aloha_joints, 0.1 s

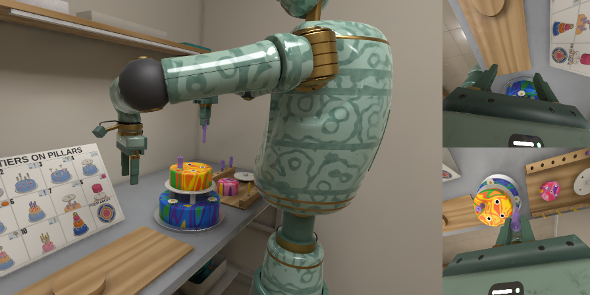R joints 73 46 -65 120 133 -134 135, 384 -197 1155, 0 0 -100, -27 -96 0, 19. L joints 78 33 -91 89 107 -98 -43, 485 168 1031, 1 2 -100, 76 -65 0, 76. Torso joints 474. Base. Camera 53 824 1292, 24 -95 -21, -96 -26 6
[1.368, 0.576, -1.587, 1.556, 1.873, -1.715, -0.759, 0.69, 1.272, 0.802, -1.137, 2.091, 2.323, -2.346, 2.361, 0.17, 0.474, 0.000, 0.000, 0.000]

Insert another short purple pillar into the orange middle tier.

[1.369, 0.576, -1.587, 1.557, 1.874, -1.716, -0.758, 0.69, 1.310, 0.663, -1.200, 2.063, 2.299, -2.325, 2.464, 0.00, 0.474, 0.000, 0.000, 0.000]
